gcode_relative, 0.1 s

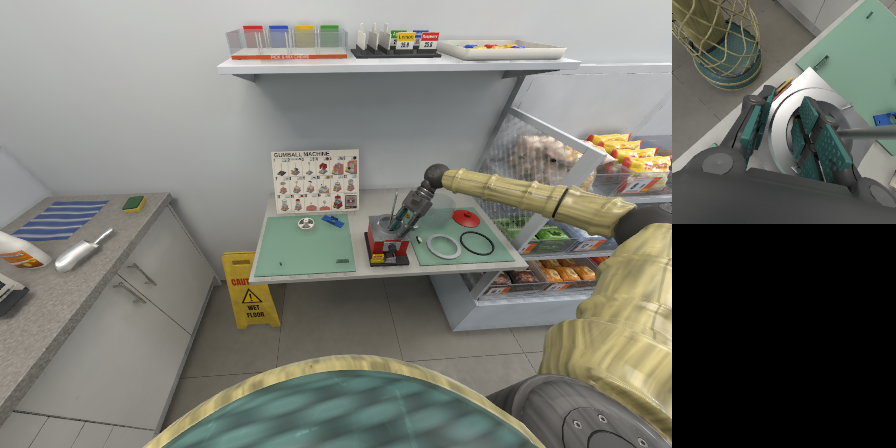R 652 -392 155, -23 59 -78, 94 34 -2, 32. Base. Head -14 44. Camera 130 -21 759, 70 -17 -70, -24 -97 0

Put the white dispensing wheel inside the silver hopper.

G91 G1 X0.6 Y-1.4 Z2.2 A0.0 B0.0 C0.0 S31.9
